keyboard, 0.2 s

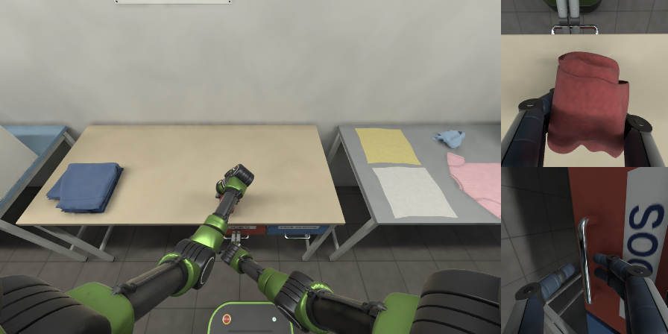R -69 1034 360, 0 61 79, 0 -79 61, 26, tips 0 -22 146, 12 21 147, -12 21 147. L -101 860 478, 2 100 7, -100 1 9, 23, tips 0 20 146, 12 -20 147, -12 -19 147. Base. Head 0 52. Camera 1697, 0 78 62, 100 0 0

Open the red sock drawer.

R> x12 thumb 0 4 0 index 0 -4 0 middle 0 -3 0 L> x2
